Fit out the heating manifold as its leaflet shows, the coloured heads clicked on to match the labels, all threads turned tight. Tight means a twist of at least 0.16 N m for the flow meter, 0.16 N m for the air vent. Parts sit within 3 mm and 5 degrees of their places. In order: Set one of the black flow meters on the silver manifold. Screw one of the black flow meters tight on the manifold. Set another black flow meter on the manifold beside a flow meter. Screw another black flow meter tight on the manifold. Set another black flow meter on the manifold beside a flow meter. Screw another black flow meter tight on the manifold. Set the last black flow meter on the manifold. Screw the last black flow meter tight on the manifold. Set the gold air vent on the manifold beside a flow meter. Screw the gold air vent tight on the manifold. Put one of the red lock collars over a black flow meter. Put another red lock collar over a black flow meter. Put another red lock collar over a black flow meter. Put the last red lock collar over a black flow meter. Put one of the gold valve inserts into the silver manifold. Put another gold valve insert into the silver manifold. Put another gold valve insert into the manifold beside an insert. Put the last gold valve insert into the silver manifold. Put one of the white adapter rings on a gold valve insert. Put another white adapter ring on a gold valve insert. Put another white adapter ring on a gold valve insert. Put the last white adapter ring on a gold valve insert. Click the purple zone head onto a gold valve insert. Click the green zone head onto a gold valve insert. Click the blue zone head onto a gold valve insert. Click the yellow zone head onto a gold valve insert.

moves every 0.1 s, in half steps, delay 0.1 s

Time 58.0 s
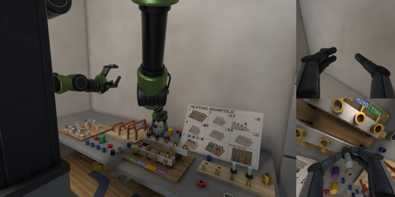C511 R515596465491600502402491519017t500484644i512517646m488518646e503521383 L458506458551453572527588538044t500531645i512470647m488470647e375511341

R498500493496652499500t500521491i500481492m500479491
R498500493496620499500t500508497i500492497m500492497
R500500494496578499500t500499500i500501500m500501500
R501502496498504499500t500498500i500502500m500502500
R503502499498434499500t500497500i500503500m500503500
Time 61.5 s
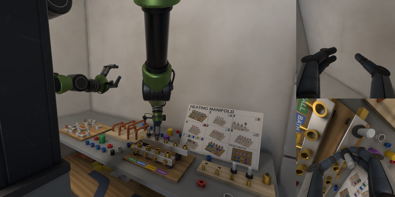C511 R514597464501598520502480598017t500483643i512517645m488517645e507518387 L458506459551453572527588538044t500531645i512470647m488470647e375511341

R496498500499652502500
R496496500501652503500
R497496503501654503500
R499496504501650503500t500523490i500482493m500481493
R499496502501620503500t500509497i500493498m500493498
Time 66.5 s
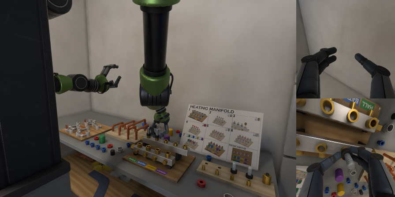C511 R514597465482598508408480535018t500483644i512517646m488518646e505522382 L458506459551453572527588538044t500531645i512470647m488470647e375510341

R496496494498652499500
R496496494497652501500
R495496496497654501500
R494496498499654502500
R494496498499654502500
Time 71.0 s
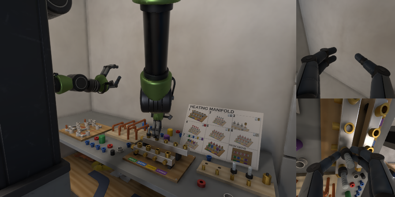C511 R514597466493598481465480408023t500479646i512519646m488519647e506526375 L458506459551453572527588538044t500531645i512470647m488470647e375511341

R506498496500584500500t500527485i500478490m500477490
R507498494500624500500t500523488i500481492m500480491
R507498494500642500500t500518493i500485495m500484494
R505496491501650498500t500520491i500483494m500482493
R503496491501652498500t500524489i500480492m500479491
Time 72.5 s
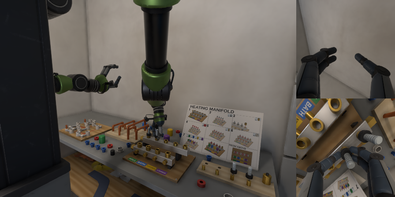C511 R514597465495598519472480594018t500482644i512517646m488517646e507518387 L458506459551453572527588538044t500531645i512470647m488470647e375511341

R494498500499654502500
R496498500499654502500
R495498502499654502500
R497498503499654502500
R496498505501654503500
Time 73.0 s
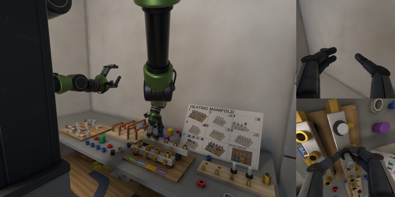C511 R513597465515598512572481566018t500482644i512517646m488517646e509518386 L458506459551453572527588538044t500531645i512470647m488470647e375511341

R498498506502650501500t500518493i500486495m500485494
R499498504502620501500t500507498i500494498m500494498
R499498502502582501500t500499500i500501500m500501500
R500498500502544501500t500498500i500502500m500502500
R500498500t500497500i500503500m500503500
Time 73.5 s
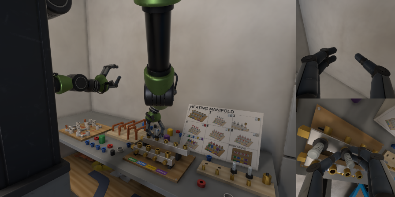C511 R513597465519598497598481492021t500480645i512519646m488518646e509522382 L458506459551453572527588538044t500531645i512470647m488470647e375511341

R500498500502508501500t500497500i500504500m500503500
Rt500495500i500505500m500506500
hold
hold
hold
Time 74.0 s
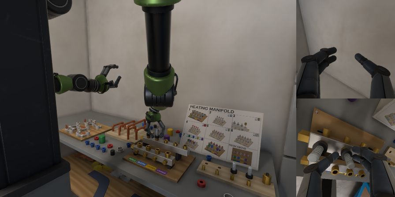C511 R513597466519598497597481486032t500475645i512524646m488524646e509522381 L458506459551453572527588538044t500531645i512470647m488470647e375511341

Rt500499501
hold
R501498496
hold
Ri500501501
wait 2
R500500494501454498500
R501500492501406498500
R501498492500368500500
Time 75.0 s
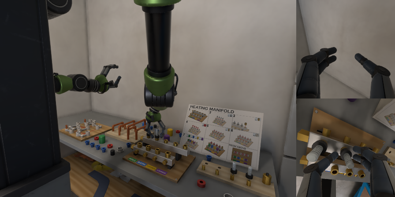C511 R513597465519598498598481490035t500473646i512526647m488525646e509522381 L458506459551453572527588538044t500531645i512470647m488470647e375511341

R501498492499352502500
R501498492499346502500
R501498492499344502500
R503496493497342501500
R503496493498342499500
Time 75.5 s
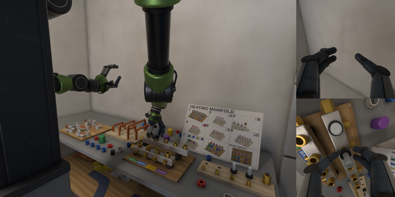C511 R514597465513598515565480573035t500473646i512526647m488525646e509519386 L458506459551453572527588538044t500531645i512470647m488470647e375511341

R504498495498342499500
R504498495498342499500
R503498497498342499500
R505498498498342499500
R505498498499342497500
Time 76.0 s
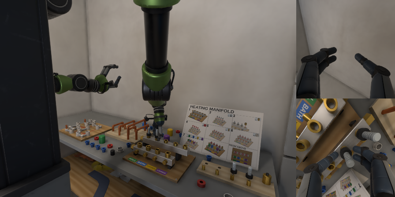C511 R514597465495598520479480596035t500473646i512526647m488525646e507518387 L458506459551453572527588538044t500531645i512470647m488470647e375511341

R504498500499342497500
R504498501499342497500
R504498501501342498500
R502500501501342498500
R501498503501344496500t500505500i500495500m500496500
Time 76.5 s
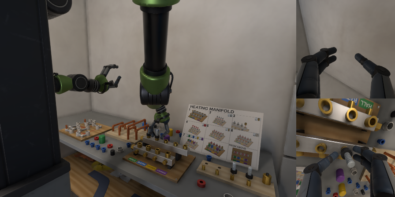C511 R515597465480598503404480519035t500473646i512526647m488525646e505521382 L458506459551453572527588538044t500531645i512470647m488470647e375511341

R499498502503344497500t500511500i500488500m500489500
R499498504503344499500t500508498i500493498m500494499
R497498501503342499500t500503500i500497500m500498500
R497498501503352499500t500507497i500494498m500496498
R499498502504396500500t500520492i500485495m500486495
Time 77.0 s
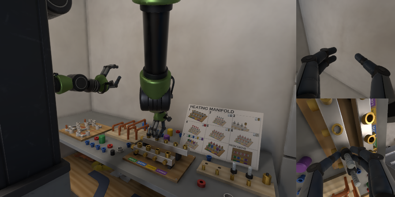C511 R514597466487598484436479426022t500480645i512519646m488519646e505525376 L458506459551453572527588538044t500531645i512470647m488470647e375511341

R502498501504456500500t500531484i500476490m500477491
R503498497503534499500t500532482i500475488m500475489
R506498496500596500500t500530483i500474488
R507498494500636500500t500530484
R505496493500656500500i500475489
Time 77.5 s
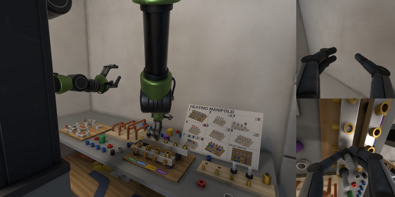C511 R514597466491598483455480413017t500483644i512516646m488518646e506526375 L458506459551453572527588538044t500531645i512470647m488470647e375511341

R505496491501662498500
R503496491501664498500
R503496493499664497500
R501496492499666497500
R500496494497666497500
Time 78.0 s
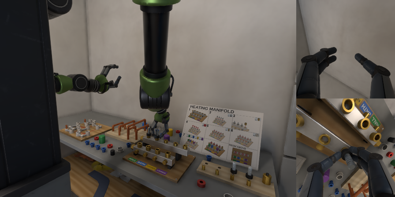C511 R515597465480598497403479485017t500483644i512516646m488518646e505523379 L458506459551453572527588538044t500531645i512470647m488470647e375510341

R498496493499666497500
R498496495498664499500
R498496495498664499500
R497496497497664501500
R496496499497664501500
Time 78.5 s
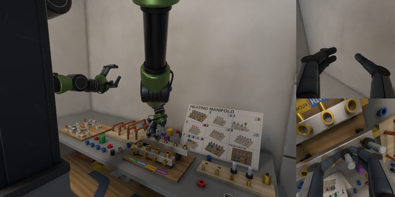C511 R514597464491598518452480585017t500483644i512517646m488518646e506519386 L458506459551453572527588538044t500531645i512470647m488470647e375511341

R498496499499666502500
R497496501499666502500
R499496502499666502500
R499496502499658504500
R500496500500618504500
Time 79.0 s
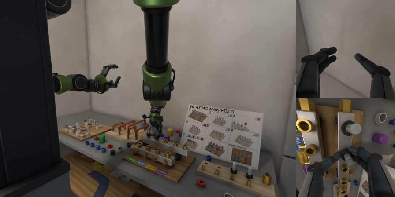C511 R513598465510598517544480587017t500483644i512516646m488518646e508518387 L457506459551453572527588538044t500531645i512470647m488470647e375511341

hold
R501496496501532503500
hold
hold
hold
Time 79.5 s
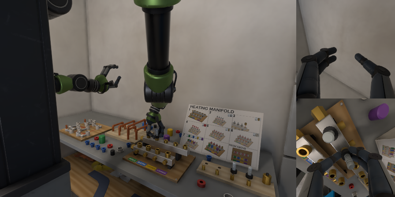C511 R513597465517598508586481547017t500483644i512515646m488519646e509519385 L458506459551453572527588538044t500531645i512470647m488470647e375510341

R503498497503552499500
R503498499503592499500
R503498499502594501500t500529485m500473488
Ri500480489m500472487
R503498491
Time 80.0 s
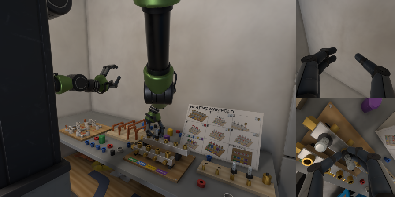C511 R513597466519598504595480523016t500483644i512512645m488520647e509521383 L457506459551453572527588538044t500531645i512470647m488470647e375510341

Ri500484491m500470486
hold
hold
R503498486500496500500t500522490i500489494m500477490
R503498486500490500500t500508497i500496498m500492497
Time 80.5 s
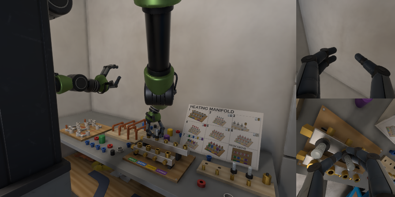C511 R513597467518598501598482505014t500484644i512509644m488520647e509521382 L458506459551453572527588538044t500531645i512470647m488470647e375510340

R503498486500488500500t500499500i500501500m500501500
Rt500498500i500502500m500502500
Rt500497500i500503500m500503500
Rt500497500i500504500m500504500
Rt500492501i500514501m500505500
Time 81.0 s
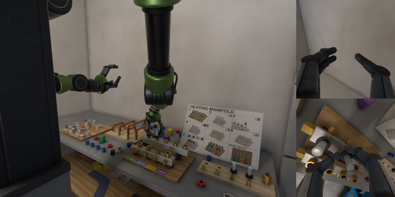C511 R513597466518598502598482511020t500480644i512512645m488523647e509521382 L458506459551453572527588538044t500531645i512470647m488470647e375510340

R502496488t500491501i500516501m500503500
R500480494t500493501i500515500
R500458500t500498500i500506500
R499430502501500498500t500501500i500500501
R503414499t500503500i500496500m500498499
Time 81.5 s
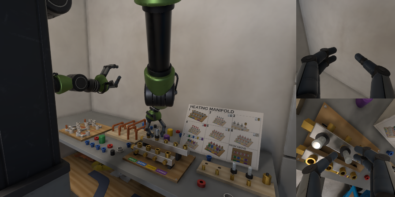C511 R513594465518598502598482511039t500472645i512529646m488527647e509522381 L458506458551453572527588538044t500531645i512470647m488470647e375510341

R509422493i500496500
R523444483500496500500t500507499i500495499m500492499
R554466465508478496500t500501500i500498500m500499500
R583482448515458493500t500507498i500494499m500494499
R606496433525436484500t500497501i500501501m500503501
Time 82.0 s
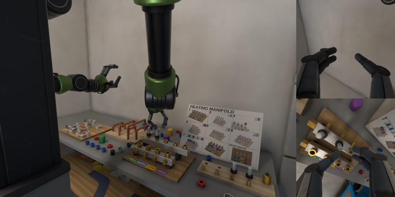C511 R518582463519598505597480515029t500477645i512524646m488522646e510524378 L458506459551453572527588538044t500531645i512470647m488470647e375511341

R615506427530424477500
R609512430526414471500
R601514435517408466500i500501500
R592516442507404464500
R584516446498404465500
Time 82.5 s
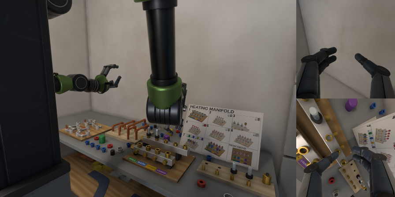C511 R539583451524591533572460556033t500474645i512524647m488524647e512531362 L458506458551453572527588538044t500531645i512470647m488470647e375511341

R580516451488404468500
R578516452481404470500
R579516455474404471500
R579518455469404474500
R581518453465404480500
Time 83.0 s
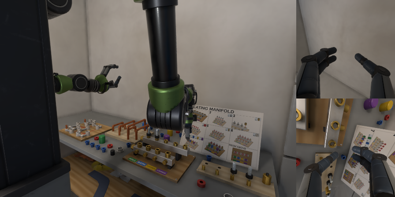C511 R555586442518590540515457589033t500474646i512524647m488524647e513533356 L458506459551453572527588538044t500531645i512470647m488470647e375511341

R583520454459404485500
R590520452456406492500
R595524450453408495500
R601526448458406499500
R604528443461404501500
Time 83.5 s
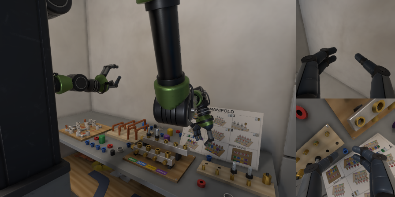C511 R571591433504597522454482587033t500474646i512524647m488524647e518531360 L458506458551453572527588538044t500531645i512470647m488470647e375511341

R608530440472402500500
R610532439479400499500
R611536437487402500500
R606538439491408497500
R590538448494424498500
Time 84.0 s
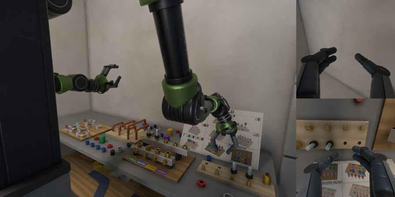C511 R590597422495600505413493549033t500474646i512524647m488524647e525529360 L458506458551453572527588538044t500531645i512470647m488470647e375511341

R568534461497444497500
R543522477499466497500
R521512489
hold
hold
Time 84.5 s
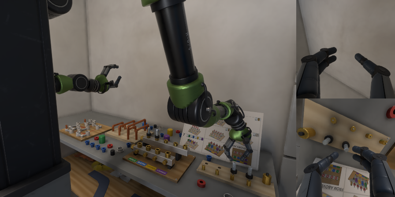C511 R603603415494600500401495514033t500474646i512524647m488524647e529529357 L458506458551453572527588538044t500531645i512470647m488470647e375511341

hold
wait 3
R496498500
hold
hold
hold
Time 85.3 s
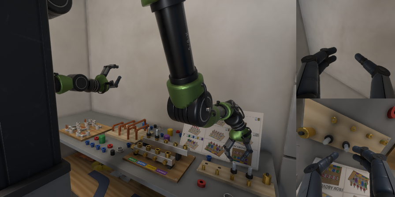C511 R603603415495600500401495514033t500474646i512524647m488524647e529529357 L458506458551453572527588538044t500531645i512470647m488470647e375511341

hold
R496524499502500501500
R496548499
R494568498
R497574497t500504500i500496500m500495500
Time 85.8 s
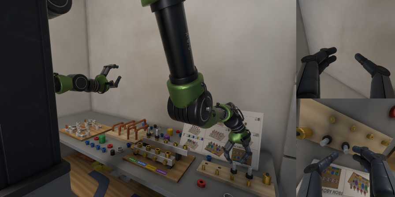C511 R603606415495600501401495514033t500474646i512524647m488524647e529529357 L458506458551453572527588538044t500531645i512470647m488470647e375511341

R497564497t500505500i500495500m500494500
R498550499t500505500i500495500m500494500
R496530499t500505500i500495500m500495500
Rt500503499i500497499m500497499
Rt500514495i500490497m500489496
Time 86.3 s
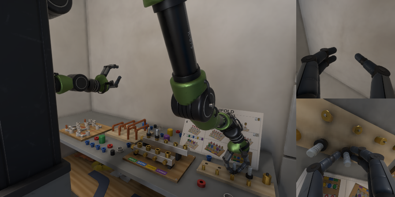C511 R602618415495600501401494514022t500480646i512519647m488518647e532527360 L458506458551453572527588538044t500531645i512470647m488470647e375511341

Rt500524488i500481492m500480491
Rt500528485i500477490m500477490
hold
R499498497t500528485i500476489m500476489
R499482497i500475489m500475489
